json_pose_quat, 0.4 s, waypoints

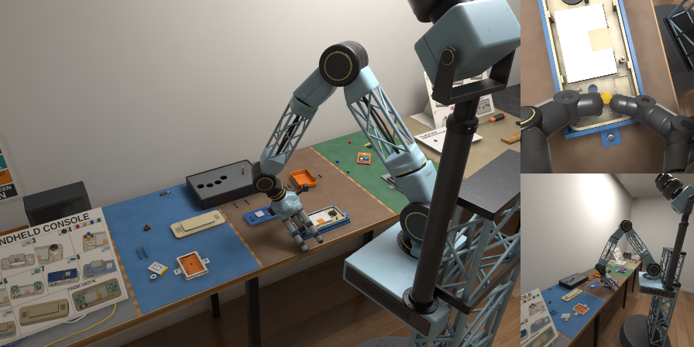R 484 87 26, -25 -45 -86, -89 46 1, 6, tips 0 -17 158, 30 112 167, 0 13 160, -30 112 167. Base. Camera -438 1036 1115, 65 -53 -55, -65 -76 -3
{"arm": {"position": [0.484, 0.087, 0.026], "rotation": [0.233, 0.501, -0.823, 0.133], "gripper": 0.006, "thumb": [0.000, -0.017, 0.158], "index": [0.030, 0.112, 0.167], "middle": [0.000, 0.013, 0.160], "ring": [-0.030, 0.112, 0.167]}, "base": [0.000, 0.000, 0.000]}

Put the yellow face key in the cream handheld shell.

{"arm": {"position": [0.484, 0.087, 0.025], "gripper": 0.003, "thumb": [0.000, -0.015, 0.157], "index": [0.030, 0.111, 0.167], "middle": [0.000, 0.011, 0.160], "ring": [-0.030, 0.111, 0.167]}}
